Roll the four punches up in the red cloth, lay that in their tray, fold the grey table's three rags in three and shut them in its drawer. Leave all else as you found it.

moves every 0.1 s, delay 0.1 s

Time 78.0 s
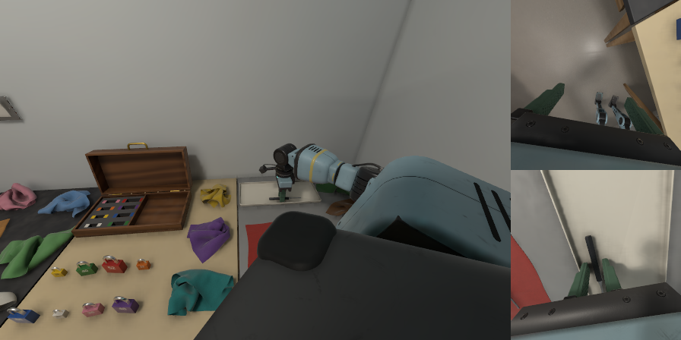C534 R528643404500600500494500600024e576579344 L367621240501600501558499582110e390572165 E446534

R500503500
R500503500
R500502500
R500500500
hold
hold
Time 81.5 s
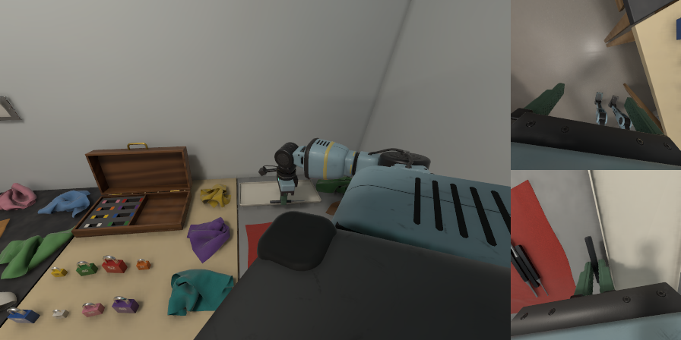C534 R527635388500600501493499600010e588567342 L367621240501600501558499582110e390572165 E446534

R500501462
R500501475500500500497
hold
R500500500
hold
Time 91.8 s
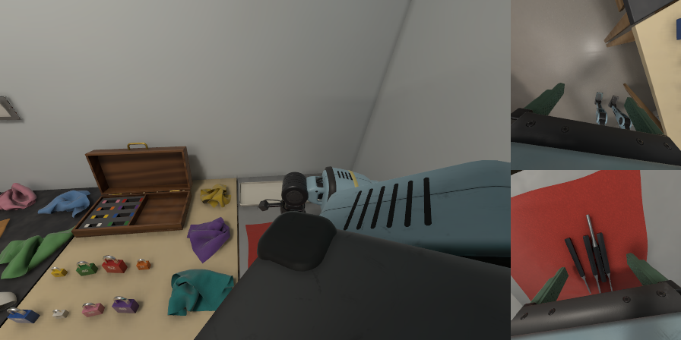C534 R526638348501600500494500600107e600577328 L367621240501600501558499582110e390572165 E446534

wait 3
R500501500
R500503500
R500507500500500501500
R500510500
R500511500
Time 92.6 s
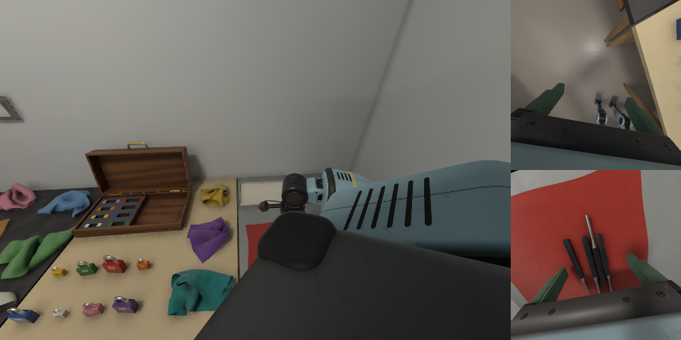C534 R526640349500600500494500600107e600577328 L367621240501600501558499582110e390572165 E446534

R500510500501500500500
R500508500
R500504500
R500501500
hold
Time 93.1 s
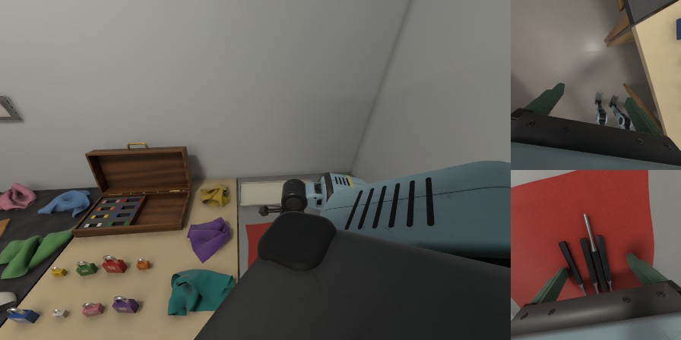C534 R526644349500600500494500600107e600578328 L367621240500600501558499582110e390572165 E446534

hold
R500500500500500500497
R500500500500500500496
R500500500500500500497
hold
R500500500500500500497
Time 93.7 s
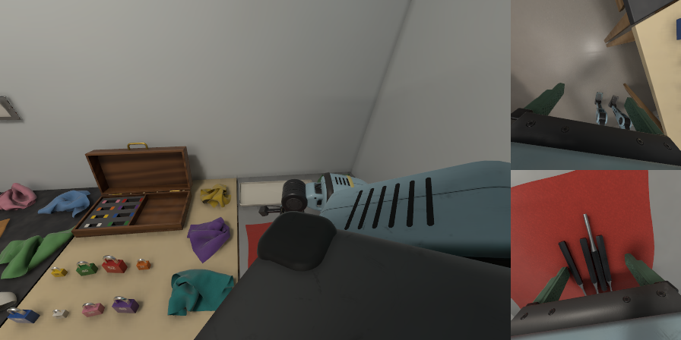C534 R526644349500600500494499600101e600578328 L367621240501600501558499582110e390572165 E446534

hold
R500500500500500500497
hold
R500500500500500500497
hold
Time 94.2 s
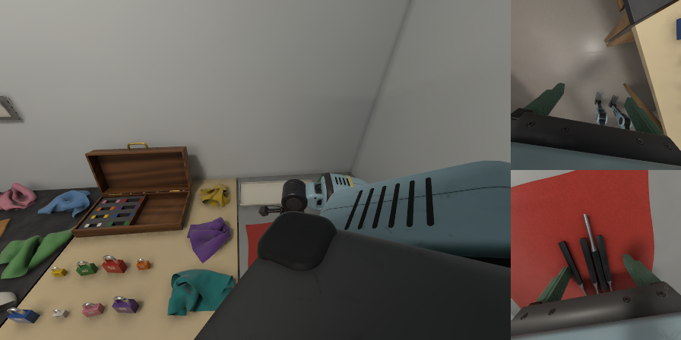C534 R526644349500600500494499600092e600578328 L367621240501600501558499582110e390572165 E446534

R500500500500500500497
hold
R500500500500500500497
hold
R500500500500500500497
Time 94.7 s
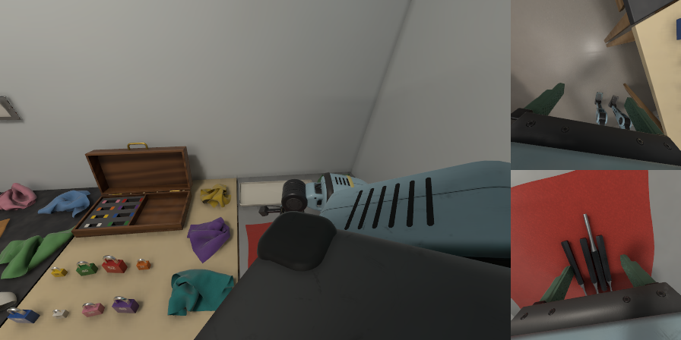C534 R526644349500600500494500600086e600578328 L367621240501600501558499582110e390572165 E446534

hold
R500500500500500500497
hold
R500500500500500500497
hold
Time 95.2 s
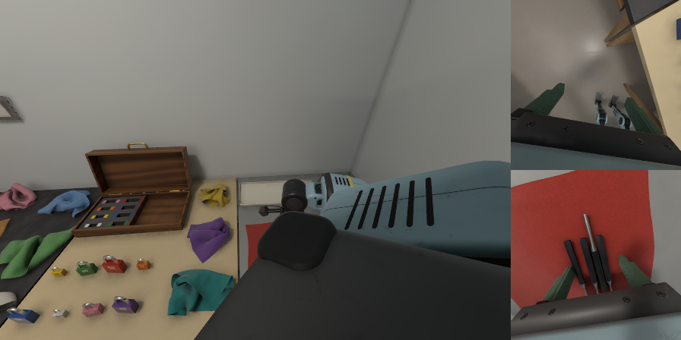C534 R526644349500600500494500600077e600578328 L367621240501600501558499582110e390572165 E446534

R500500500500500500497
hold
R500500500500500500497
hold
R500500500500500500497
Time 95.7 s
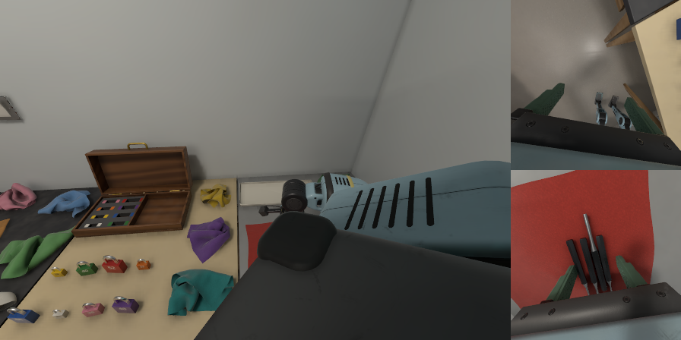C534 R526644349500600500494500600071e600578328 L367621240501600501558499582110e390572165 E446534

hold
R500500500500500500497
hold
R500500500500500500497
hold
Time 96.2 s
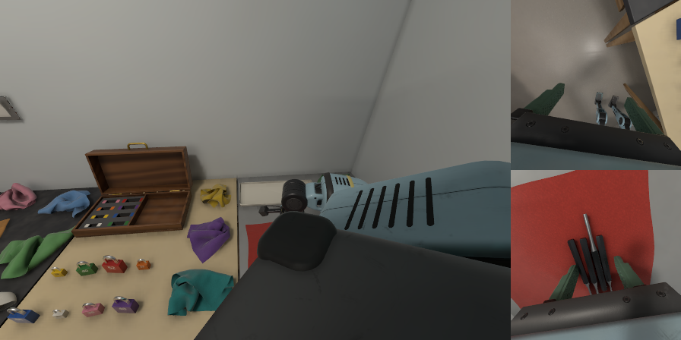C534 R526644349500600500494500600062e600578328 L367621240501600501558499582110e390572165 E446534

R500500500500500500497
hold
R500500500500500500497
hold
R500500500500500500497
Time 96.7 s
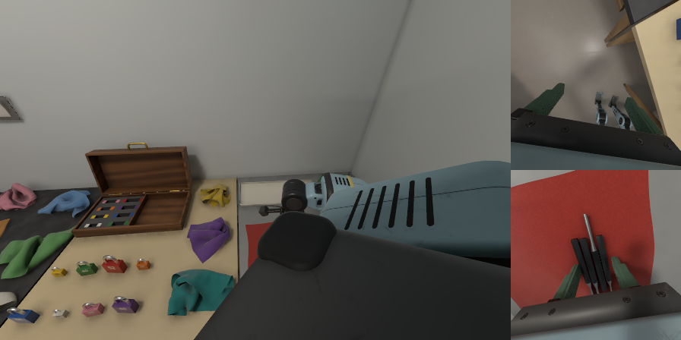C534 R526644349500600500494500600056e600578328 L367621240501600501558499582110e390572165 E446534

hold
R500500500500500500497
hold
R500500500500500500497
hold
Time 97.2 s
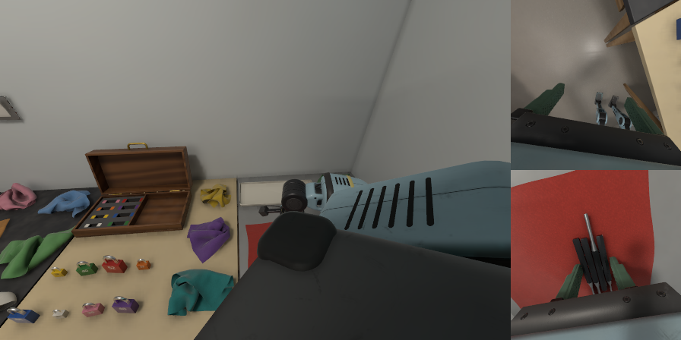C534 R526644349500600500494500600048e600578328 L367621240501600501558499582110e390572165 E446534

hold
hold
R500500500500500500510
hold
hold
hold
